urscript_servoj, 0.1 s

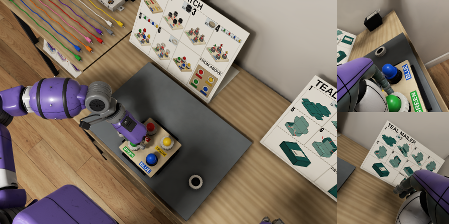R joints 144 52 -72 112 -97 98 -122, 500 -180 269, 0 0 -100, 100 0 0, 96, tips 15 -12 123, 21 106 124, 4 106 125, -13 107 122. L joints 141 75 -107 112 118 -59 -42, 460 235 65, 1 0 -100, -32 95 0, 24, tips 15 -20 124, 14 -72 125, 6 -45 63, -10 -43 56. Torso joints 327. Base. Camera 350 -79 987, 26 33 -91, 77 -63 0
servoj([2.5206, 0.9116, -1.2614, 1.9606, -1.6933, 1.7162, -2.1273]) # right
rq_move(0) # right
set_thumb([0.015, -0.012, 0.123]) # right
set_index([0.021, 0.106, 0.124]) # right
set_middle([0.004, 0.106, 0.125]) # right
set_ring([-0.013, 0.107, 0.122]) # right
servoj([2.4594, 1.3008, -1.8706, 1.9524, 2.0525, -1.0212, -0.7308]) # left
rq_move(192) # left
set_thumb([0.015, -0.020, 0.124]) # left
set_index([0.014, -0.072, 0.125]) # left
set_middle([0.006, -0.045, 0.063]) # left
set_ring([-0.010, -0.043, 0.056]) # left
set_torso([0.327])
set_base([0.000, 0.000, 0.0000])

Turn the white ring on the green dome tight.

servoj([2.5217, 0.9104, -1.2610, 1.9607, -1.6924, 1.7175, -2.1262]) # right
servoj([2.4196, 1.1978, -1.8500, 1.7936, 2.2420, -1.2042, -1.1414]) # left
rq_move(232) # left
set_thumb([0.015, -0.035, 0.121]) # left
set_index([0.017, -0.055, 0.121]) # left
set_middle([0.006, -0.044, 0.063]) # left
